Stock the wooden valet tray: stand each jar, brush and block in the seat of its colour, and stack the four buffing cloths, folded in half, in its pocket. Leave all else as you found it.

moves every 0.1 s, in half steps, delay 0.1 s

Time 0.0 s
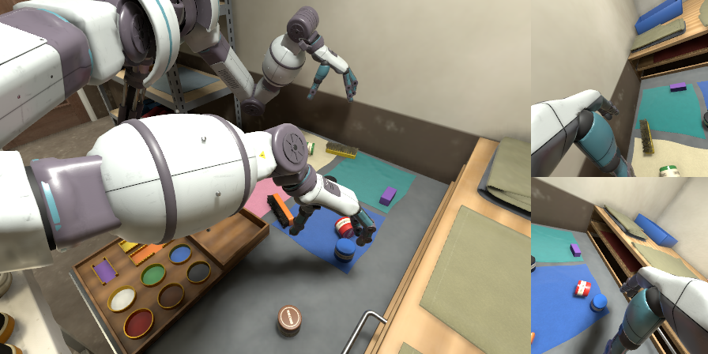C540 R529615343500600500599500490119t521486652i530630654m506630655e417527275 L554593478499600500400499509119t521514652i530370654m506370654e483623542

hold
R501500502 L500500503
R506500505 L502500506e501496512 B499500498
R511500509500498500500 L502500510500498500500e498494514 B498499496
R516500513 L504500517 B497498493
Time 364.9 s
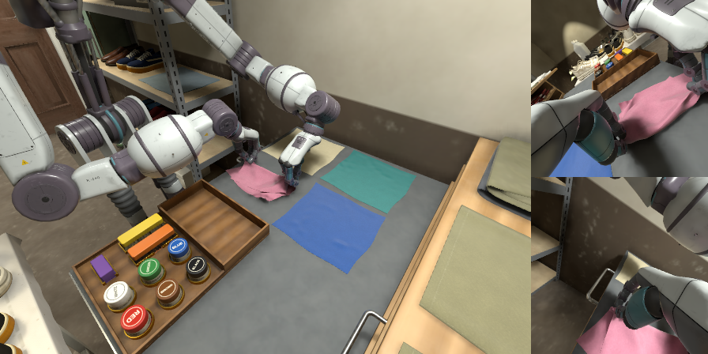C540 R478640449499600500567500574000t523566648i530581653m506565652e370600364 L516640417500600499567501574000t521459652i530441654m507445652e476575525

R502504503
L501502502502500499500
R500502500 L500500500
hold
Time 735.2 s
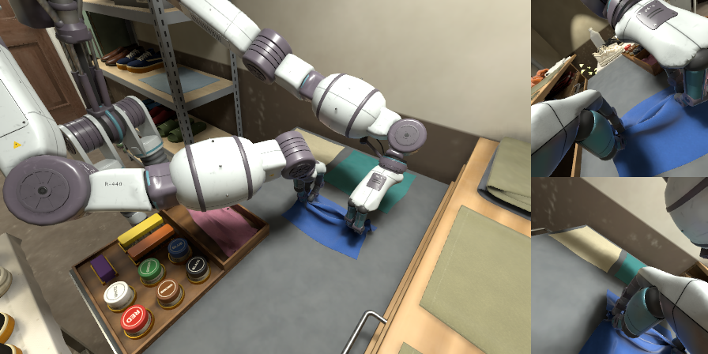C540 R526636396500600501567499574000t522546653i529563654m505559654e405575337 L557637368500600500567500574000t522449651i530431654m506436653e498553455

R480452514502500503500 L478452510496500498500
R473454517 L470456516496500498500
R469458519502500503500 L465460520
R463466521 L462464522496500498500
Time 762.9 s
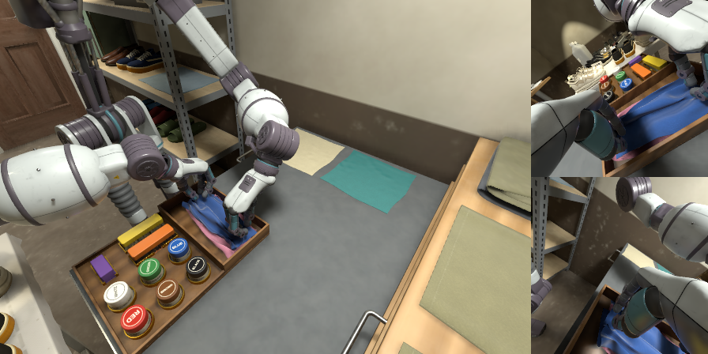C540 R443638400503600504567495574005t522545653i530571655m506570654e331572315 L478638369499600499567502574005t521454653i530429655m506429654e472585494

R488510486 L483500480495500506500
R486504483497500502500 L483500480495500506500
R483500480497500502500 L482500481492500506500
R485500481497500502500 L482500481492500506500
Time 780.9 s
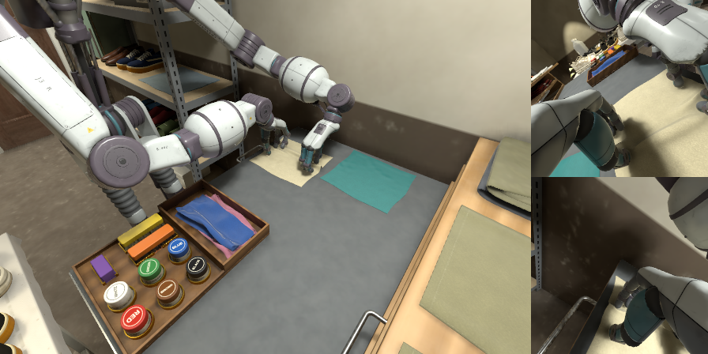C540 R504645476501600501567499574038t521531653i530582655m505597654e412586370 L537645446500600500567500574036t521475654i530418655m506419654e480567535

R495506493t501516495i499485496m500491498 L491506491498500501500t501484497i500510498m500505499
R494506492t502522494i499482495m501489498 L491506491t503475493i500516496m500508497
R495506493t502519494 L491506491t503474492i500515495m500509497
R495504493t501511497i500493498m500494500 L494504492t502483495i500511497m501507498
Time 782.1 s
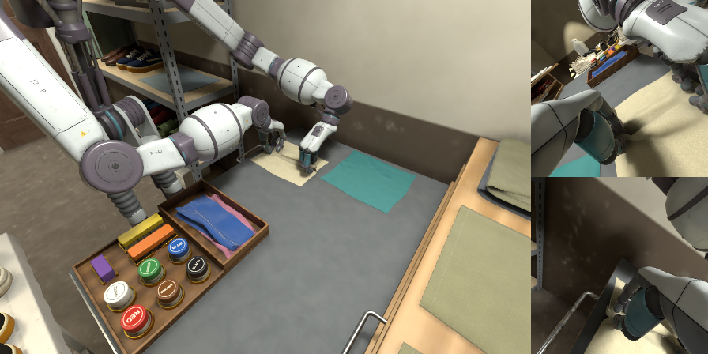C540 R502645473502600502567498574012t522544652i530574654m506579654e409586367 L534646443499600500567501574003t522456651i530434653m506430653e479568535

Li500501500
R500504500t500498501 Lt499499500i500502500m500502500
Rm499500500 Lt499500500
Ri501503500 Lt499501500i500501500
Ri501502500
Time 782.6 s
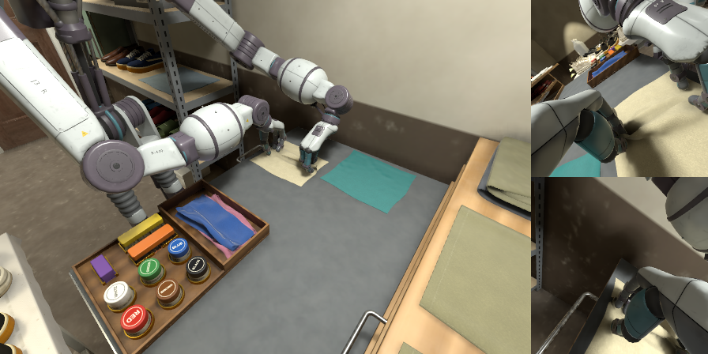C540 R502645474502600501567498574022t522538653i530583655m506579654e410586367 L535646444499600499567501574001t523455652i530434654m506433654e479568535

Ri501501500 Lt499502501i500500501
Rt499500500i500502500m500499500
Rt500504500i500496500m500496500 Lt499497499i500503499m500502500
R499506498t500505500i500495500m500495500 L501506502t500488497i499508497m500505499
R498506497t500506500i500495500m501494500 Lt501481493i499513494m500507497
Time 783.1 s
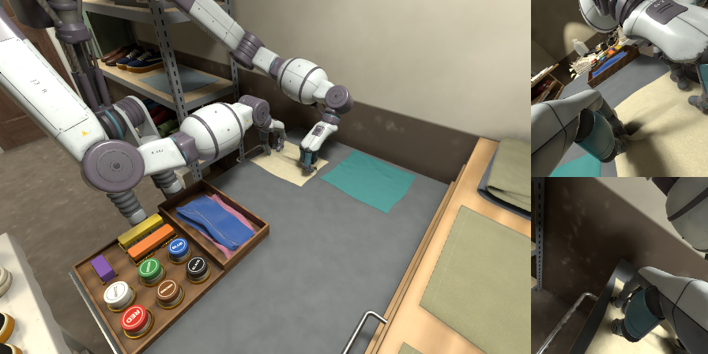C540 R502645474501600501567498574022t521538654i530582655m505578655e410586367 L535645444499600499567501574001t522455652i530435654m506433654e479568535

R497508495t500507500i500494500m501494500 L500508500t501481493
R497508495t500507500i500494500m500494500 Lt502480493i499514494m501505498
R497508495t500508499i500494500m500493499
R497508495t500509499i500493500m500498499 L500506500
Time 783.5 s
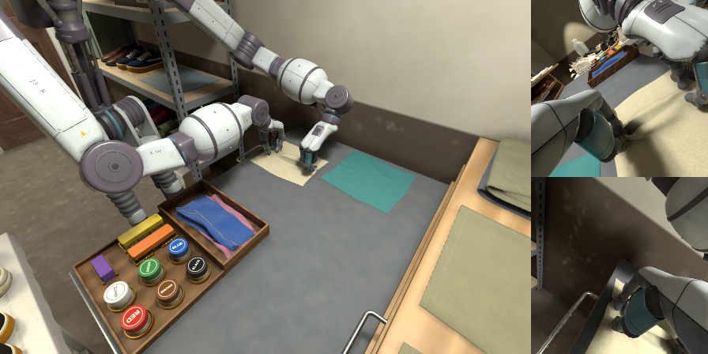C540 R502645473502600501567498574012t521542655i530575655m506573656e409586366 L535646444499600499567501574000t522454652i529435654m506438652e479568534

R497508495t500508499i500494500
Rt500506499i500493499
Rt500507499i499497498
Rt501509497i499490497m500496499 L502506499
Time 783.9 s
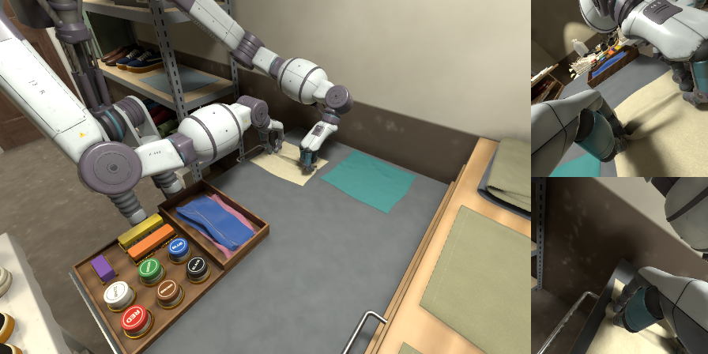C540 R501645473502600502567497574000t521551654i530571656m506571655e409587366 L535645444499600499567501574000t522454652i529435654m507438653e479568535

Rt502516494i499485495m500493498
R499506496t503521491i499481493m500491496
R499506496
hold
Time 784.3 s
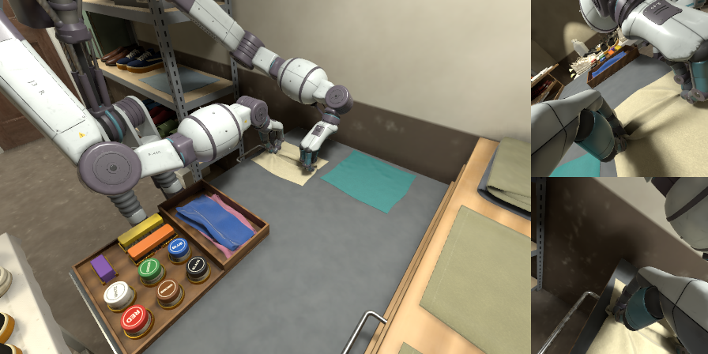C540 R501645473502600502567497574000t520558651i530567655m506567653e408587366 L535645444499600499567501574000t522454652i529435654m507438653e479568535

Rm501496498
Rt504517493
hold
hold
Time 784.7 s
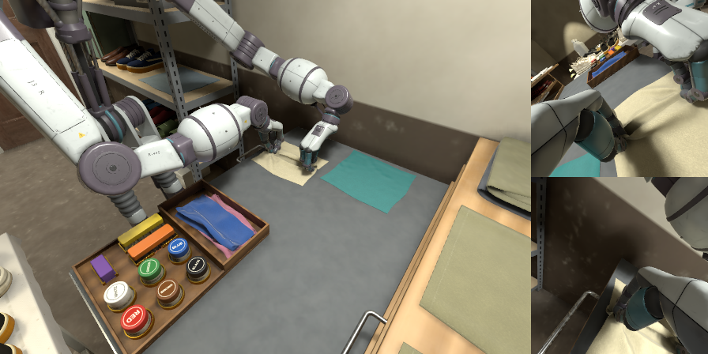C540 R501645473502600502567498574000t519558651i529568655m506566653e408587366 L535645444499600499567501574000t522454652i529435654m507438653e479568535

R500504497 L500504497
R500502497 L499500498
R502496496498500501500 L499494498
R502488496 L499486498
R502480496498500501500 L498478497i501515494
R500476497 L496474498
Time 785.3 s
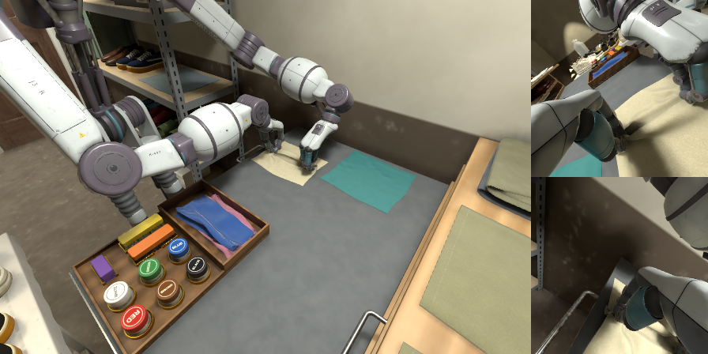C540 R501643472501600501567498574000t519558651i529567655m506566653e409586365 L535644443499600499567501574000t522454652i528434654m507438653e479567535

R500478497 L494478499
R500482500 L496482501
R500488500498500501500 L497488500
R500494500 L500492500
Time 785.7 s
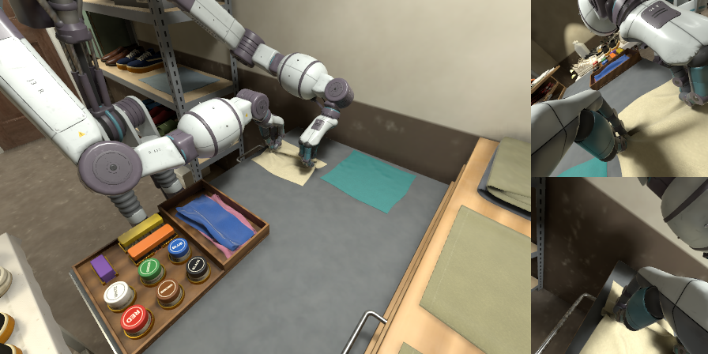C540 R501639471501600501567499574000t519558651i529567655m506566653e410585364 L534639443500600499567501574000t523453652i531435654m507438653e479566537

Rt504516493 L500496500
R500500500
Rt503510496i500489496m500498500
Rt502502499i501494498m500501501
Rt502497500i501498499m499503501
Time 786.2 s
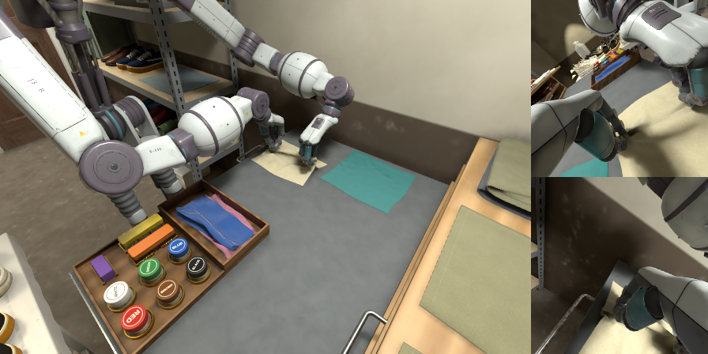C540 R502638471501600500567500574000t519557651i530567655m506566653e410585364 L534638443499600499567501574000t523453652i531435654m507438653e479566537

Rt501497500
Rt501495501i500501500m500503501
Rt501487501i501509501m500509501
Rt501480501i501518501m500514500
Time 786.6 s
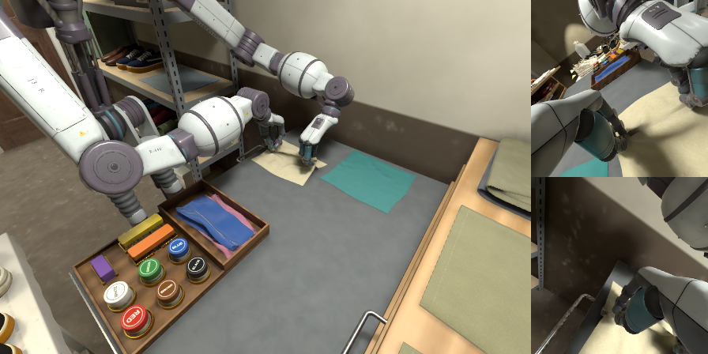C540 R502638471501600500567500574000t520553652i531567655m505569654e410585364 L534638443499600499567501574000t523453652i531435654m507438653e479566537

Rt500478501i499517501m500514500
Ri499512500m500510500
Ri499505499
Rt501498500
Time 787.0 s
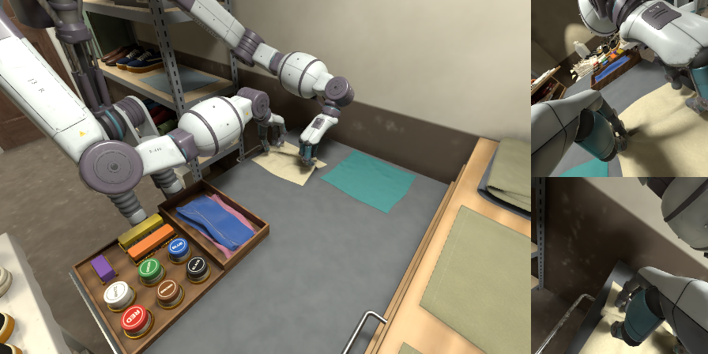C540 R502638471501600500567500574034t520531653i531586656m505585655e410585364 L534638443499600499567501574000t523453652i531435654m507438653e479566537

hold
Rt501501500i499500500
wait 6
R501502502
R502504503
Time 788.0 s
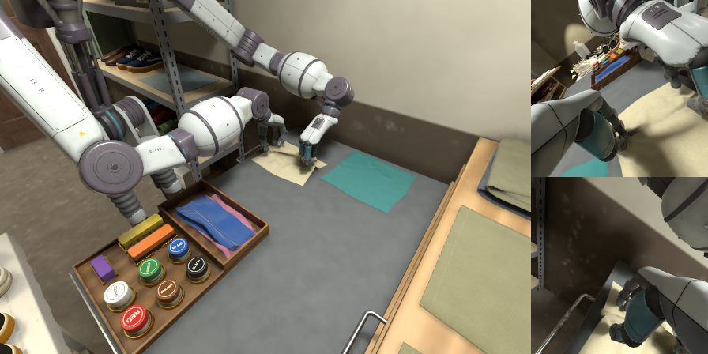C540 R502638471501600500567500574037t521529653i530587655m505587655e410585364 L534638443499600499567501574000t523453652i531435654m507438653e479566537

R502506506
R503510508
R503514508498500501500
R503516508
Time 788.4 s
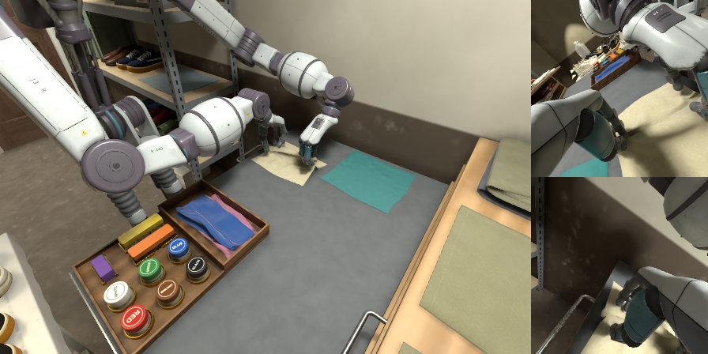C540 R502640472500600500567500574037t521529653i530587655m505587655e411585365 L534638443499600499567501574000t523453652i531435654m507438653e479566537

R502516506
R500516503
R498514501
R498510501
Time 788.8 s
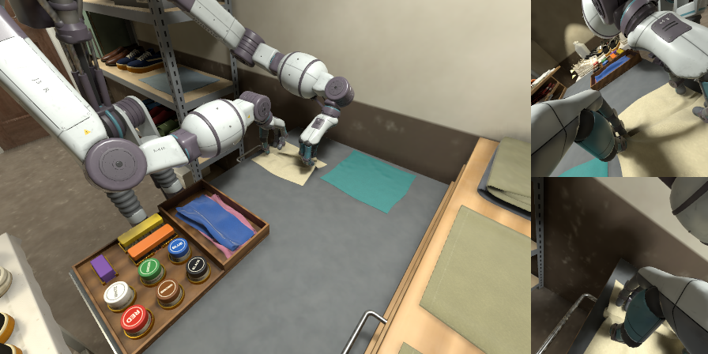C540 R502643473500600499567501574037t521529653i530587655m505587655e411586367 L534638443499600499567501574000t523453652i531435654m507438653e479566537

R500508500
hold
R500502500
Rm501500500
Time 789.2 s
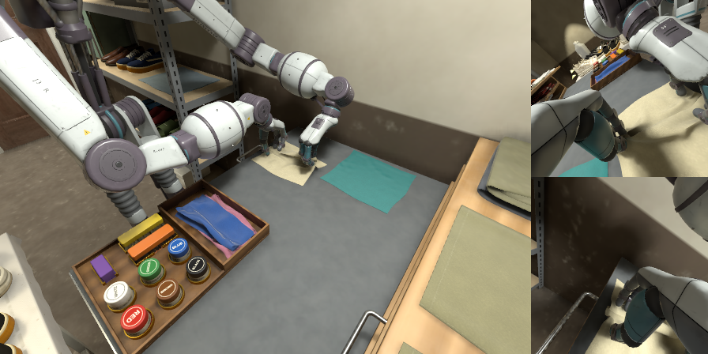C540 R502645473500600499567501574037t521529653i530587655m505587655e411586368 L534638443499600499567501574000t523453652i531435654m507438653e479566537

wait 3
R500502500
R500508500
R500514500501500502500
R500516500
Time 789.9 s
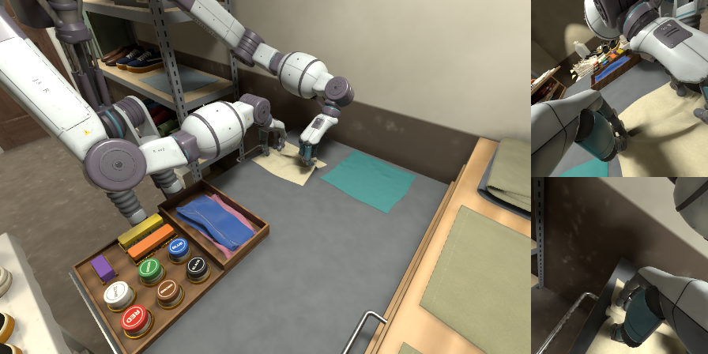C540 R502645474500600500567500574037t521529653i529586655m506586655e410586368 L534638443499600499567501574000t523453652i531435654m507438653e479566537

hold
R499514498
R499512498i501501500m499501500
R499510498
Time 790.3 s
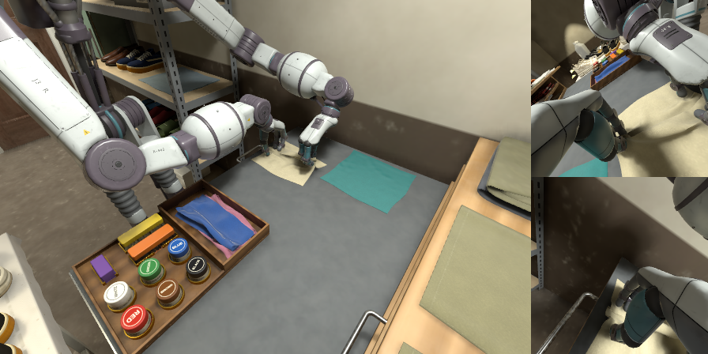C540 R502645474500600500567500574037t521529653i529586654m506586654e411586368 L534639443499600499567501574000t523453652i531435654m507438653e479566537

R499508498
hold
Rm500501500
hold
Rm500502500
Rt500501500m500500501
R496508498500500500500t500504500i500497500m500496500
R495508496502500499500t500508500i500493500m500492500
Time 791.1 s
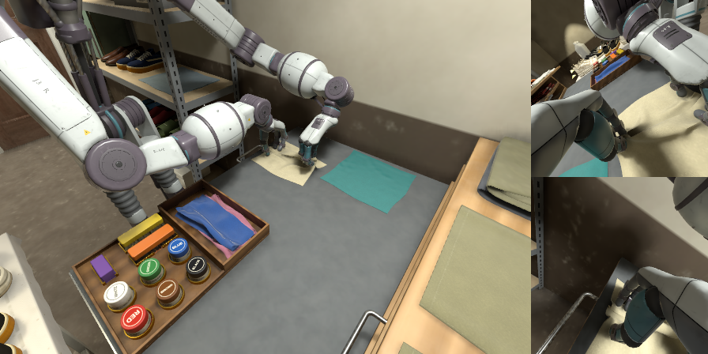C540 R503645474500600500567500574037t521529653i530586654m505587654e411586368 L534638443499600499567501574000t523453652i531435654m507438653e479566537

R494508495t500511500i500490500m500489500
R495510493t501504500i500499500m500499500
R497510495t502515496i500494498m501497498
R498508497t503524493i499487496m501494497
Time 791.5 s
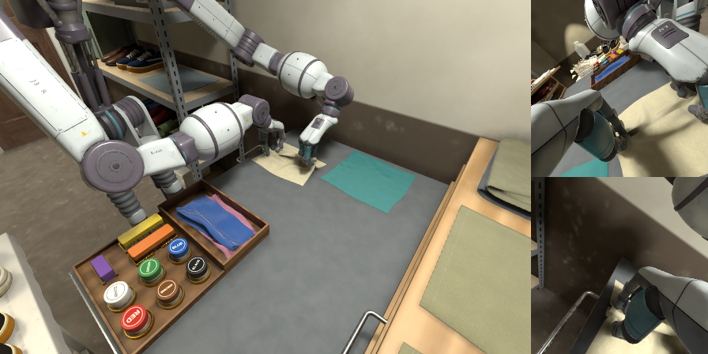C540 R502645473500600500567500574025t521535654i530580654m505579654e410586367 L534638443499600499567501574000t523453652i531435654m507438653e479566537

R496508498t503527491i499484495m500491497
R498504497500500497500t502519494
R495504493i500491497m500496499
R495506493
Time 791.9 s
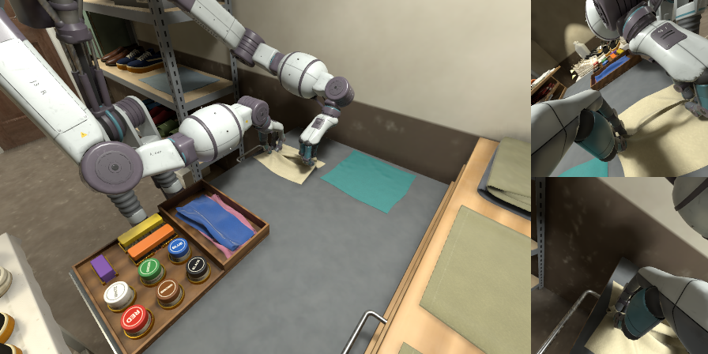C540 R501646472501600501567499574001t523551649i529572652m506573652e409587366 L534638443499600499567501574000t523453652i531435654m507438653e479566537

R497508495m500496499
Rt501509497i500491498m500497500
R497510495t500507498i500492498
Rt500505499i500494499
Rt500503500i500495499m500498500
